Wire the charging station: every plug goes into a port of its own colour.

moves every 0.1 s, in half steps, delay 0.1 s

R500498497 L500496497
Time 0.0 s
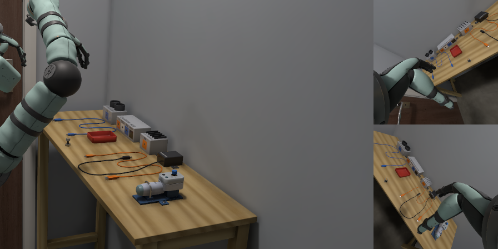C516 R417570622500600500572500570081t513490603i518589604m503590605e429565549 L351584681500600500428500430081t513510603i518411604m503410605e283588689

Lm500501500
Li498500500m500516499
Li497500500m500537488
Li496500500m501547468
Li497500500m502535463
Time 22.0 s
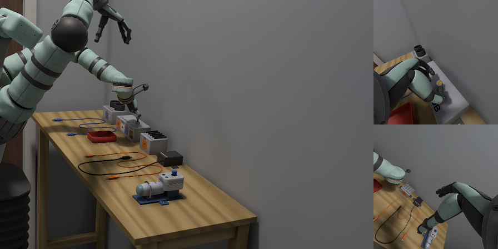C516 R444550646500600500587500549081t513490603i518589604m503590605e428540568 L462633730546586520540499409022t514485590i513436591m505464562e384568714

L498482499
hold
hold
L486498495t500498500i500503500
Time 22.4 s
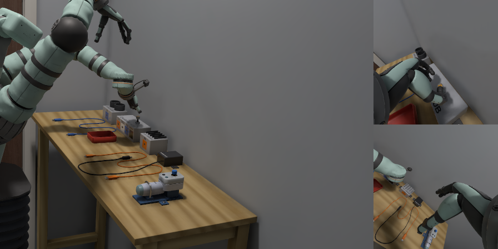C516 R444550646500600500587500549081t513490603i518589604m503590605e428540568 L462630730546586520540499409022t514485590i513436591m505464562e383567714

L472498487
L455496477498498499500t501489498i502511497m500500498
L436496469495494496500t500498500i500502500m500500501
L419498466487484488500t501490498i502509497m500500499
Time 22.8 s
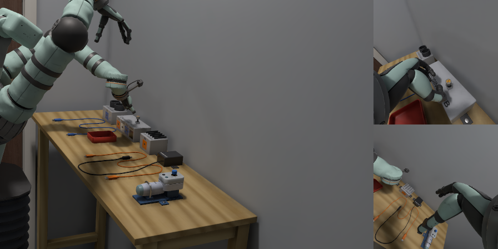C516 R444550646500600500587500549081t513490603i518589604m503590605e428540568 L455630726547586520541498409013t514479589i515443590m505464561e380564715

L406504467477472481500t499503501i499496501m500500501
L402506471467458474500t500504501i499496501
L405510478459446468500
L413512484456438466500
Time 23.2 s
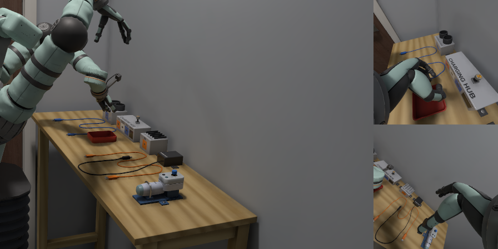C516 R444550646500600500587500549081t513490603i518589604m503590605e428540568 L438631720556581517556478420013t514479590i514442591m505464562e368560724

L422512488455434470500t500501500
L431514490454430474500
L440514491455426480500
L450512494456426486500
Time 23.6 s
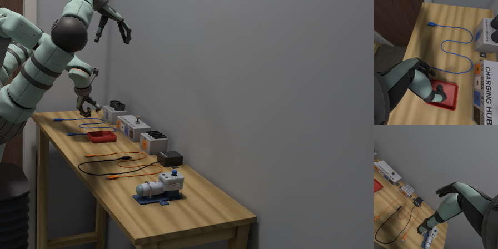C516 R444550646500600500587500549081t513490603i518589604m503590605e428540568 L419634717566572523575439476017t514481590i514440591m505464562e353566737

L458512497458424490500
L465512497459422495500
L470510501457424501500
L476508502458424507500
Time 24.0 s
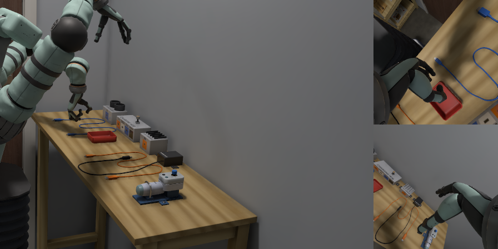C516 R444550646500600500587500549081t513490603i518589604m503590605e428540568 L410637717553577535566437540017t514481590i514440591m505464562e344574744

L478508504462424512500
L481510506463424517500
L485510507464426523500e490516507
L489510509465428529500
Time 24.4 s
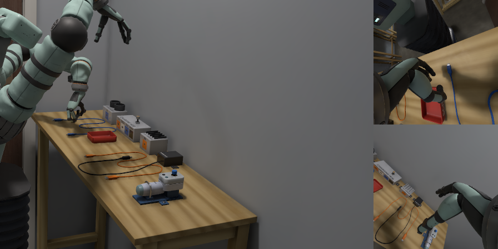C516 R444550646500600500587500549081t513490603i518589604m503590605e428540568 L405640718523592532533462586017t514481590i514440591m505464562e338580747

L489510509465430534500
L490512510466434540500
L491514513467436543500
L492518511470440542500
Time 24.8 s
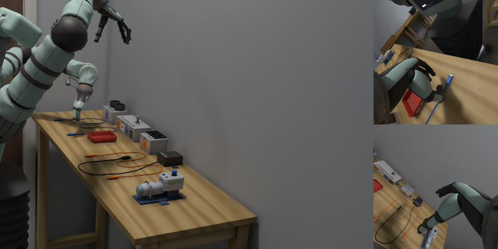C516 R444550646500600500587500549081t513490603i518589604m503590605e428540568 L401643720483598508488490599017t514481590i514440591m505464562e338584749

L493522510474450540500
L494524508478462534500
L495526506485474524500
L497518500493486513500
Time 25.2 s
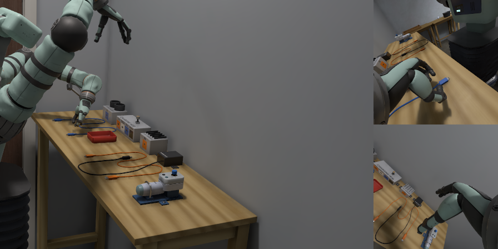C516 R444550646500600500587500549081t513490603i518589604m503590605e428540568 L399648722460590481458500591017t514481590i514440591m505464562e339590750

L497510498
L498504496
L500502497500500500500
hold
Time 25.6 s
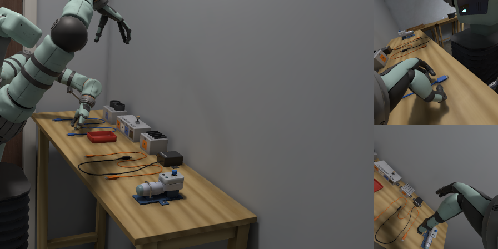C516 R444550646500600500587500549081t513490603i518589604m503590605e428540568 L399651722456586476452500588017t514481590i514440591m505464562e340592750

hold
hold
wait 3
L499496494
hold
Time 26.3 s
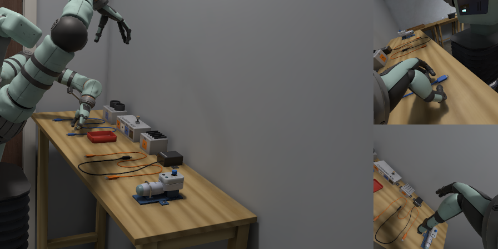C516 R444550646500600500587500549081t513490603i518589604m503590605e428540568 L399652722456586475452501588017t514481590i514440591m505464562e340593750

L500496497
hold
hold
L497504488
L495512479
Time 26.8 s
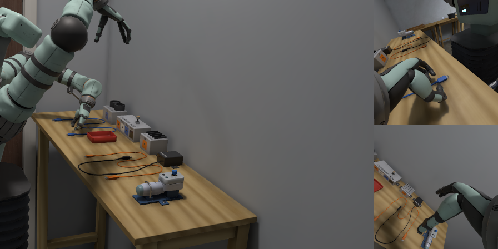C516 R444550646500600500587500549081t513490603i518589604m503590605e428540568 L399652722456586475452500588017t514481590i514440591m505464562e340593750

L494518478501498498500
L495522479
L497518488
L497512493
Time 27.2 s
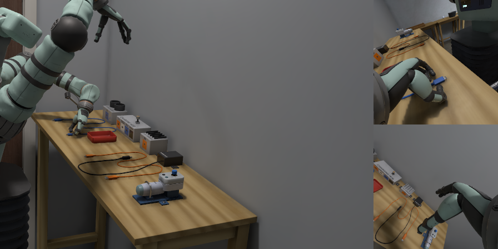C516 R444550646500600500587500549081t513490603i518589604m503590605e428540568 L398657717457587475451500587017t514481590i514440591m505464562e340594750

L500506497
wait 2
Lt499500501i500499501
Lt499498501i500502501
Lt499495501i500504501
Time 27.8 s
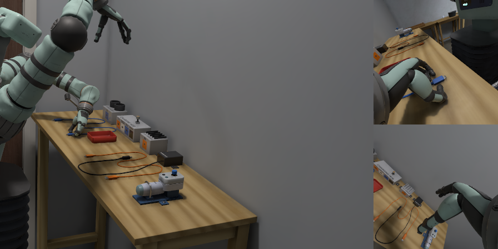C516 R444550646500600500587500549081t513490603i518589604m503590605e428540568 L398658717457587475451500587017t515482590i514440591m505464562e340595751

hold
Li500505500
Lt499497500i500505500
L497502498t499497500
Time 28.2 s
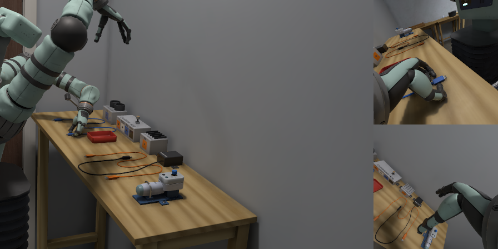C516 R444550646500600500587500549081t513490603i518589604m503590605e428540568 L398658717457587476451500587011t515478591i515445591m505464562e340595751

Lt499497500i500504501
Lt499497500i500504500
Lt499496500i500505500
Lt499496500i500505500
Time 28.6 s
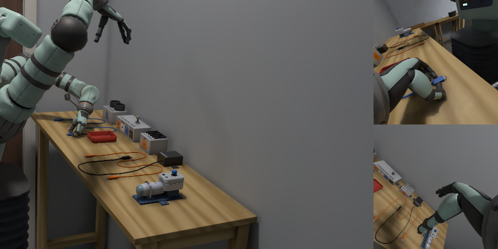C516 R444550646500600500587500549081t513490603i518589604m503590605e428540568 L398658717457587475451500587006t516475590i515450591m505464562e340595751

Li500504500
Lt499497498i500503498
Lt500493496i502507495m500500498
Lt500489494i502510493m500500497
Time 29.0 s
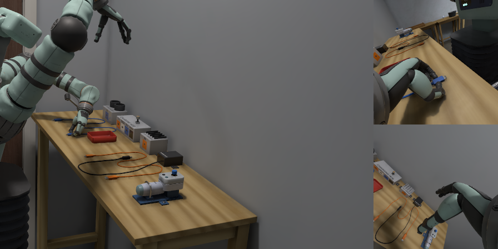C516 R444550646500600500587500549081t513490603i518589604m503590605e428540568 L398658717457587475451500587003t515474590i515452591m505464562e340595751

Li502510494
Lt501488495i502511494m500500497
hold
Lm500500497
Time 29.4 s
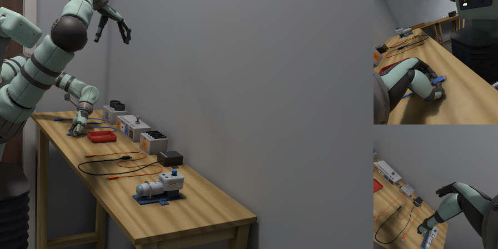C516 R444550646500600500587500549081t513490603i518589604m503590605e428540568 L398658717457587475451500587003t516474590i515452591m505464558e340595751

hold
hold
L498496499t500488495m500500498
L497490500502500501500
L500474503504504498500t500490496i502510495m500500498
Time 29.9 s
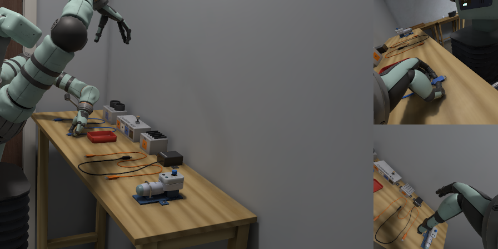C516 R444550646500600500587500549081t513490603i518589604m503590605e428540568 L398658717457587475451500587003t516473590i515452591m505464556e340595751

L503458507507510490500t500494498i501507497m500499498
L507448515512522479500t500495498i501505497
L511442525519534470500i501506497
L514446535528548461500i501505497m500499499e503464492
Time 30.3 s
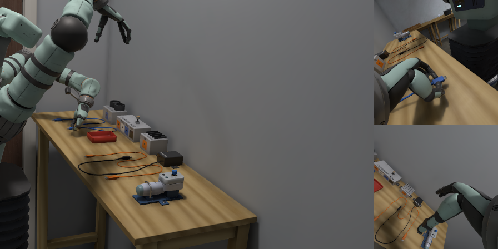C516 R444550646500600500587500549081t513490603i518589604m503590605e428540568 L399650720462591484459499591003t515473590i515452592m505463553e339591750

L516452543533562457500i501506497e503462490
L514460545538568458500t501493497i502507496e501468491
L512470545538572461500t501492496i502508495e497476493
L509474546538576468500t501491496i502509495e495478494
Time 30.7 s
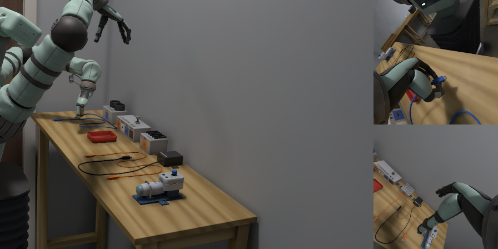C516 R444550646500600500587500549081t513490603i518589604m503590605e428540568 L404641730494598518500482598004t515473590i516452592m505462552e337583748

L507480545539576474500t501490495i501510494e496482495
L506484544540578479500t501488495i501511493e494484495
L504488545539580486500e494486495
L503494547542580493500t502487494i502513492e492490497
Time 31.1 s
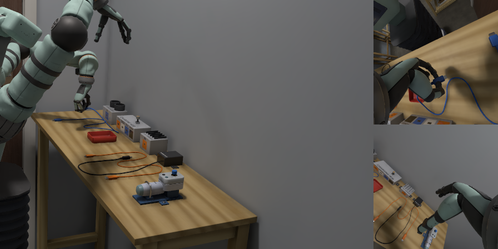C516 R444550646500600500587500549081t513490603i518589604m503590605e428539568 L407636742532587537546452575004t515473590i516452592m505462552e335578747

L502498546541580498500i503512493e491494499
L500502544541580505500e492490497
L498504543541578512500e497494498
L498508543543578519500
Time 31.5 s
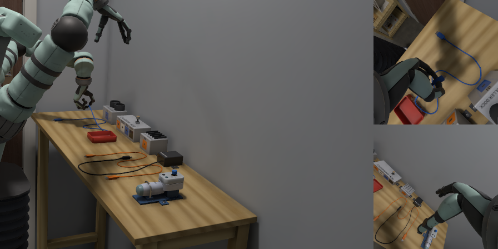C516 R444550646500600500587500549081t513490603i518589604m503590605e428539568 L409635752557575534575436517004t516473591i515452592m505462552e332576747

L500514542544576524500
L498518540542572530500
L496522539543570536500
L500528537542564538500
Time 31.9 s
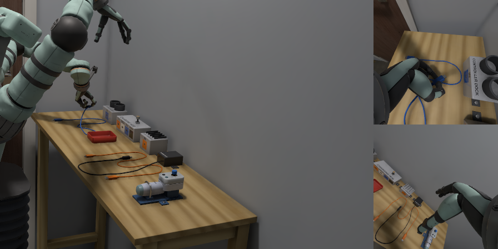C516 R444550646500600500587500549081t513490603i518589604m503590605e428539568 L409639762560577523576455453004t516473591i515452592m505462552e331576747

L501534536539556538500
L503534530531542529500
L508530520521528522500
L506520512512516514500e528504498
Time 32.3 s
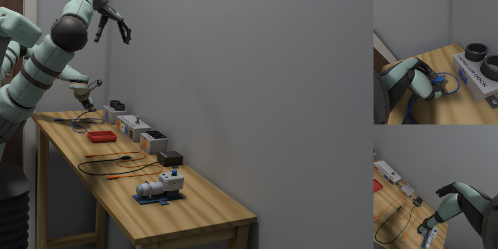C516 R444550646500600500587500549081t513490603i518589604m503590605e428539568 L409645770549584523557489419004t516473591i515452592m505462552e334577747

L503510502t500491496i502509495e518502498
L501502498t500494498i501506497e513504499
L500500500e510504500
Le507504500
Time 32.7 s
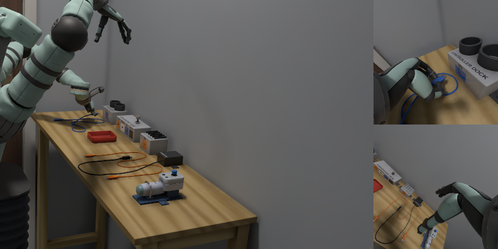C516 R444550646500600500587500549081t513490603i518589604m503590605e428539568 L410650772544587524549500413004t516474591i515452592m505462552e338577747

hold
hold
L506500502502506497500t500492496i501508495
L515502506505514494500t500491496i502508495
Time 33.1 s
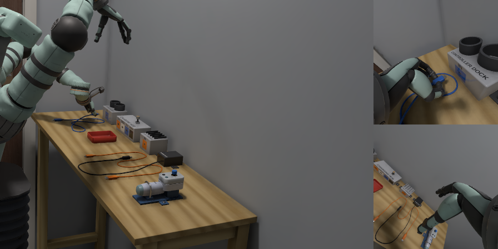C516 R444550646500600500587500549081t513490603i518589604m503590605e428539568 L411650773544586524548500412004t516474591i515452592m505462552e338578747

L523504509506518492500
L526506512507520490500
L520502510i501509495
L509498504502504497500t501489495i501511494
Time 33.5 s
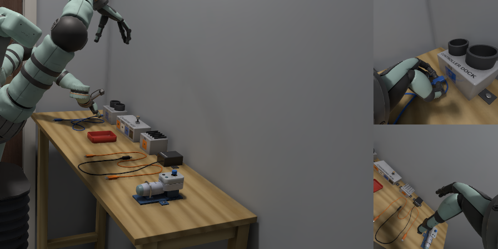C516 R444550646500600500587500549081t513490603i518589604m503590605e428539568 L416652775552583521537501407004t515473591i516452592m505462552e337580747

L504496501t501491496i501509495
L503496500
L501496498
hold
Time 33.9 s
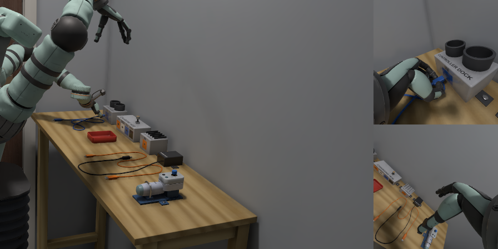C516 R444550646500600500587500549081t513490603i518589604m503590605e428539568 L418652776553582521536501407004t516473591i515452592m505462552e338581748

hold
L498494499496494505500
L498494499495488511500
L500494497495488511500
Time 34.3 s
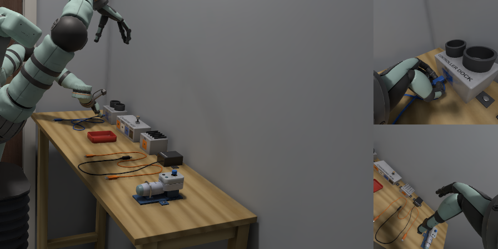C516 R444550646500600500587500549081t513490603i518589604m503590605e428539568 L418652776552583522537501407004t516473591i515452592m505462552e339580747

L500494497496490509500
L497496498497492508500
L497496498
L498496499499498502500
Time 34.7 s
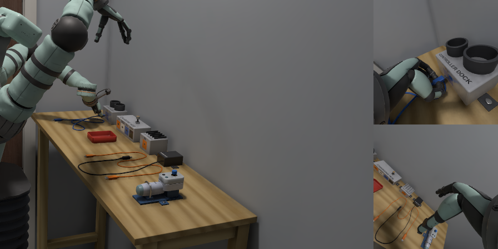C516 R444550646500600500587500549081t513490603i518589604m503590605e428539568 L417652776543587522545501411004t516473591i515452592m505462552e343579746

hold
L500496497
hold
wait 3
L501494498
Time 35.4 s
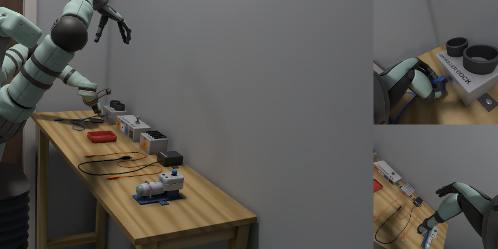C516 R444550646500600500587500549081t513490603i518589604m503590605e428539568 L417652776543588522545500411004t516473591i515452592m505462552e344579746

L503494500
L504496501
L506496502
L507496500
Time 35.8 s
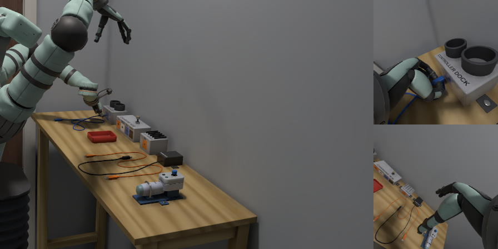C516 R444550646500600500587500549081t513490603i518589604m503590605e428539568 L418651776543588522546500411004t516473591i515452592m505462552e344579746

L509496501t501490495i502510494
L510498503t502488494i503512493
Lt502486493i503513492
Lt502484492i503514491
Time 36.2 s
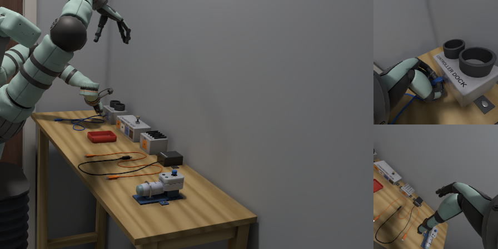C516 R444550646500600500587500549081t513490603i518589604m503590605e428539568 L419651777543588522546500411004t515473591i515452592m505462552e345580746

L504496501t503483490i504516489
Lt504482490
L503496500
L495496496
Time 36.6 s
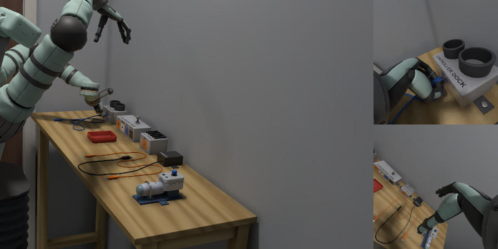C516 R444550646500600500587500549081t513490603i518589604m503590605e428540568 L419651777543588522546500411004t514473591i515452592m505462552e346580746

L490496493
L489496492
L490496493t501486493i503513492
L494496495t500491496i502509495
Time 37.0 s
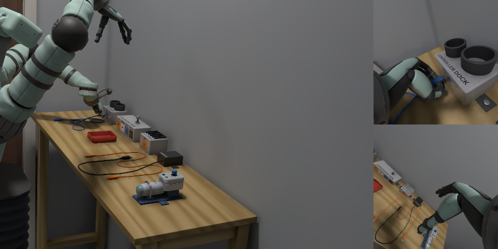C516 R445550646500600500587500549081t513490603i518589604m503590605e428539568 L418651776543588522545500411003t516473591i515453592m505462552e344579746

Lt500492496i502508495
L497496498
hold
hold
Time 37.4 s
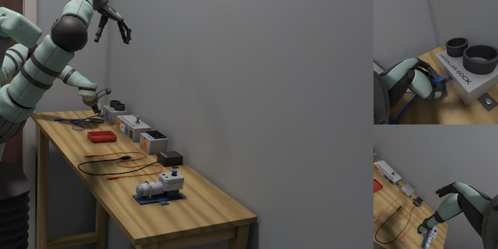C516 R444550646500600500587500549081t513490603i518589604m503590605e428539568 L417651776543588522545500411004t515473591i517452592m505462552e343579746

hold
L500500500
L502502501
L505500504
L509498504
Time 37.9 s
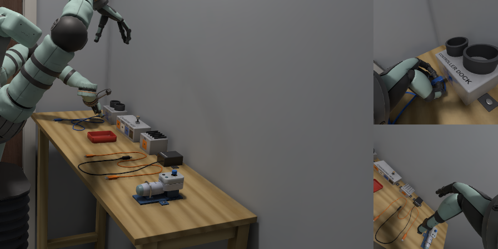C516 R444550646500600500587500549081t513490603i518589604m503590605e428539568 L418652776543588522545500411004t515473591i517453592m505462552e344580746

L510496503
L509494501
L508496503t503489495i501510494
L510498503t504487494i501511493
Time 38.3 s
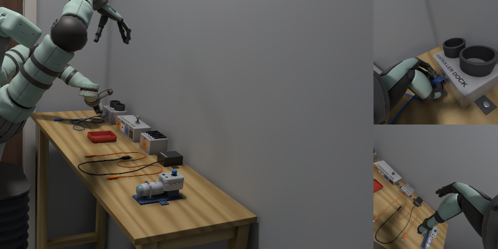C516 R444550646500600500587500549081t513490603i518589604m503590605e428539568 L419652777543588522546500411004t514474590i517453591m505462552e345580746

Lt504485493i502512492
Lt504484492i503514491
Lt504482491i503515490
Lt504482490
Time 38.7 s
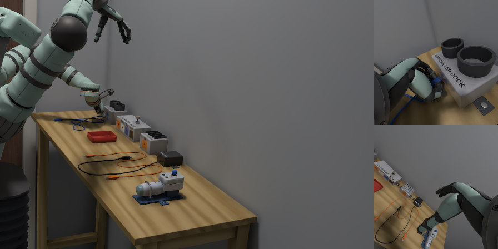C516 R444550646500600500587500549081t513490603i518589604m503590605e428540568 L420652778543588522546500411004t515474590i516453591m505462552e346581746

Li503516490
L497496498
L490496493
L489496492
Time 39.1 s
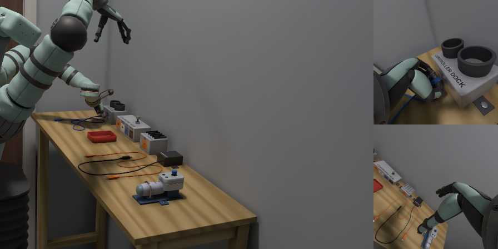C516 R444550646500600500587500549081t513490603i518589604m503590605e428539568 L420652777543588522545500411003t516473590i516453592m505462552e346580746

L490496493t502486493i502512492
Lt501490496i501508495
Lt501491496
hold
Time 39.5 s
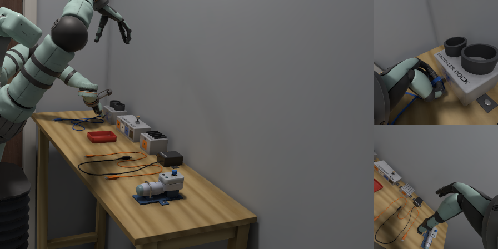C516 R444550646500600500587500549081t513490603i518589604m503590605e428539568 L418652777543588522545500411003t516473591i516453592m505462552e344580746

hold
L492496494
L484496488
L473496483
